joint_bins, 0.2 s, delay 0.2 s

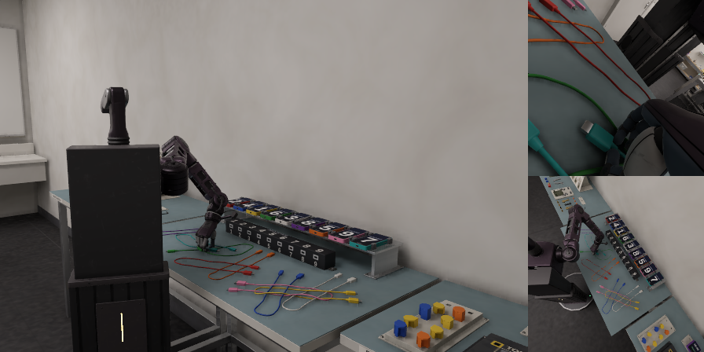R joints 105 2 139 115 -125 -60 136, 255 -297 -3, 0 0 -100, -77 64 0, 2, tips 15 29 89, 16 49 90, 5 37 62, -8 34 55, -18 33 50. Torso joints 649. Base. Camera -1368 -94 569, 95 -25 -17, -25 -97 1

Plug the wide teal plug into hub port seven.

128 128 128 128 128 128 128 18 128 128 128 128 128 128 128 128 128 128 128 128 128 128 128 128 128 128 128
